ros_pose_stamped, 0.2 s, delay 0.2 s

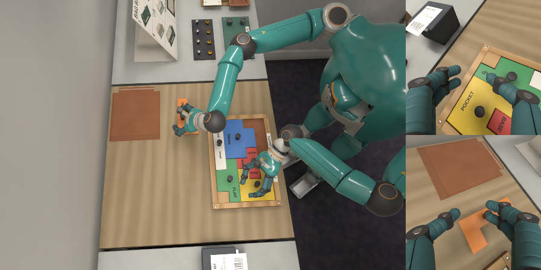R 662 -300 90, 23 -64 -73, -81 -54 21, 41, tips 0 -30 145, 12 28 146, -12 28 146. L 594 54 96, 69 16 -71, 0 -97 -22, 40, tips 0 29 146, 12 -28 147, -12 -28 147. Base. Camera 899 208 1158, -24 -35 -91, -84 54 2
right_pose: {position: {x: 0.6618, y: -0.3003, z: 0.0898}, orientation: {x: 0.837, y: -0.407, z: 0.261, w: 0.254}}
right_gripper: {position: 0.0405}
right_thumb: {thumb_x: 0.0000, thumb_y: -0.0298, thumb_z: 0.1449}
right_index: {index_x: 0.0115, index_y: 0.0276, index_z: 0.1463}
right_middle: {middle_x: -0.0115, middle_y: 0.0281, middle_z: 0.1463}
left_pose: {position: {x: 0.5944, y: 0.0541, z: 0.0962}, orientation: {x: -0.923, y: 0.042, z: -0.368, w: 0.104}}
left_gripper: {position: 0.0402}
left_thumb: {thumb_x: 0.0000, thumb_y: 0.0295, thumb_z: 0.1457}
left_index: {index_x: 0.0115, index_y: -0.0277, index_z: 0.1466}
left_middle: {middle_x: -0.0115, middle_y: -0.0279, middle_z: 0.1467}
base: {forward: 0.0000, left: 0.0000, turn_left: 0.000}

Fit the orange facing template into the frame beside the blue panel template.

right_pose: {position: {x: 0.6254, y: -0.3052, z: 0.0724}, orientation: {x: 0.775, y: -0.518, z: 0.222, w: 0.284}}
right_gripper: {position: 0.0406}
right_thumb: {thumb_x: 0.0000, thumb_y: -0.0296, thumb_z: 0.1449}
right_index: {index_x: 0.0115, index_y: 0.0276, index_z: 0.1462}
right_middle: {middle_x: -0.0115, middle_y: 0.0278, middle_z: 0.1462}
left_pose: {position: {x: 0.5946, y: 0.0539, z: 0.0974}, orientation: {x: -0.923, y: 0.042, z: -0.369, w: 0.104}}
left_gripper: {position: 0.0404}
left_thumb: {thumb_x: 0.0000, thumb_y: 0.0295, thumb_z: 0.1458}
left_index: {index_x: 0.0115, index_y: -0.0278, index_z: 0.1466}
left_middle: {middle_x: -0.0115, middle_y: -0.0284, middle_z: 0.1467}
base: {forward: 0.0002, left: 0.0000, turn_left: 0.000}
